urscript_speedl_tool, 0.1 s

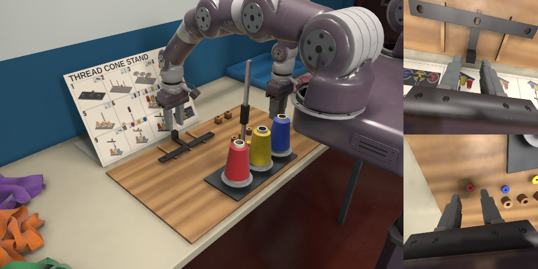R 265 574 1057, 1 100 -1, -71 0 -70, 36. L -90 575 990, 0 100 -1, -71 0 -70, 36. Base. Camera 656, 0 53 85, 100 0 0

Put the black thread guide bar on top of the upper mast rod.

speedl(in_tool([-0.005, 0.000, 0.069, 0.00, 0.00, 0.00]), a=5) # right
rq_move(157) # right
speedl(in_tool([0.000, 0.000, 0.000, 0.00, 0.00, 0.00]), a=5) # left
rq_move(157) # left
set_base([0.000, 0.000, 0.00])
